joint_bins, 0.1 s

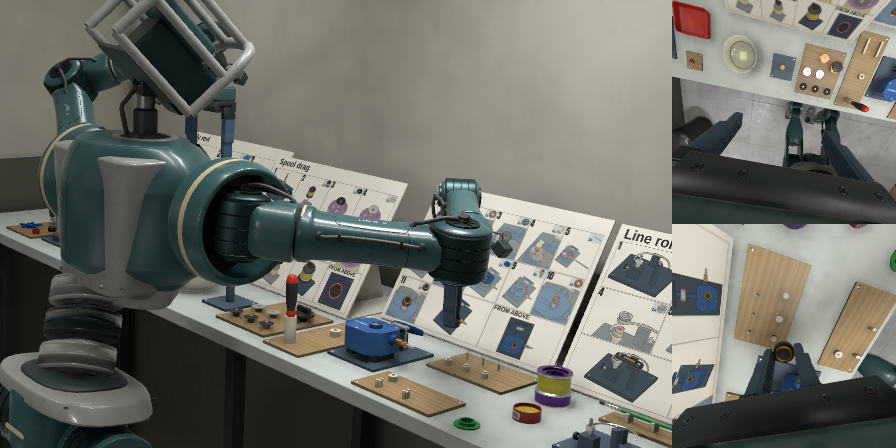R joints 84 47 -81 95 -94 95 -74, 494 -238 900, 1 -1 -100, -86 -52 0, 27. L joints 144 62 -107 113 -54 109 -126, 330 276 1131, 0 0 -100, 0 -100 0, 110. Torso joints 327. Base. Camera -811 -1435 1416, 64 74 -20, 76 -64 5

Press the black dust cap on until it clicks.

128 124 129 137 128 129 155 41 128 128 128 128 128 128 128 255 128 128 128 128
